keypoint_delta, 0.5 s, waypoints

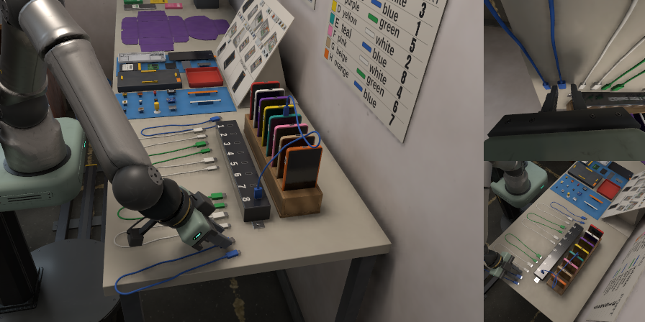R -19 599 579, 57 77 28, -44 0 90, 25. Base. Camera 621, 2 59 81, 100 -4 0

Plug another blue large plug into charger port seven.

R500506500489500523512500478 B500500500
